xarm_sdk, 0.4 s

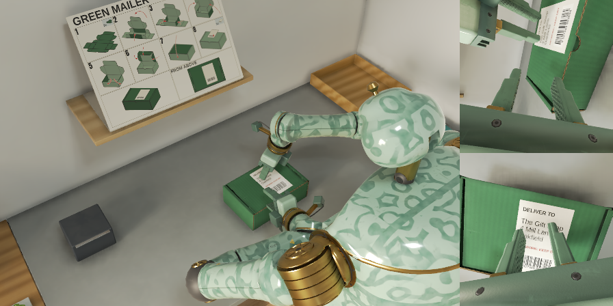R 545 -44 863, 23 12 -97, 43 -90 -1, 32. L 444 26 878, 93 -15 -34, -34 0 -94, 42. Base. Camera -250 655 1982, 58 -41 -70, -59 -80 -2
right.set_servo_cartesian([544.6, -43.5, 862.5, -179.3, -14.8, 25.2])
right.set_gripper_position(244)
left.set_servo_cartesian([444.0, 26.2, 878.4, -109.7, -2.7, -98.3])
left.set_gripper_position(325)
base.move(0.0, 0.0, 0.0)

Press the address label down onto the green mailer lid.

right.set_servo_cartesian([530.9, -44.2, 843.7, -179.3, -14.6, 25.2])
left.set_servo_cartesian([440.1, 113.2, 903.8, -109.7, -2.7, -98.1])
base.move(0.1, 0.1, 0.0)
